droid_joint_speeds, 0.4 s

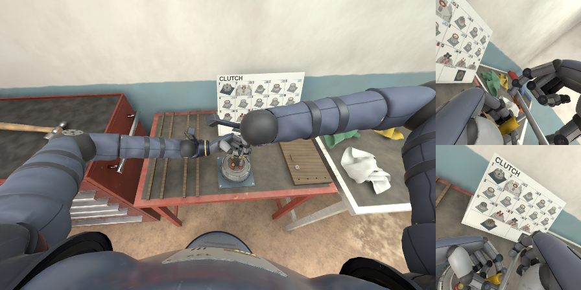R joints 93 28 -99 128 53 -97 112, 440 -62 1044, 0 0 -100, 98 -20 0, 46, tips 7 5 123, 15 89 124, 6 44 74, -10 41 66, -22 39 60. L joints 63 34 -105 93 35 30 115, 435 -70 1002, -49 -87 0, -87 49 0, 3, tips 15 -38 123, 22 -56 125, 4 -57 125, -9 -31 82, -21 -39 60. Torso joints 770. Base. Camera 123 7 1471, 58 5 -82, 8 -100 0

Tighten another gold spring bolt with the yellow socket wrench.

[0.00, -0.02, 0.00, 0.00, 0.00, -0.03, 0.04, 0.56, 0.000, 0.000, 0.000, -0.003, 0.002, 0.000, 0.000, 0.000, 0.000, 0.000, 0.000, 0.000, 0.000, 0.000, 0.000, 0.00, 0.00, 0.00, 0.00, 0.00, 0.01, 0.00, 1.00, -0.002, 0.001, 0.003, 0.000, -0.005, 0.002, 0.000, 0.000, 0.000, 0.000, 0.000, 0.000, 0.000, 0.000, 0.000, 0.000, 0.000, 0.000, 0.000]
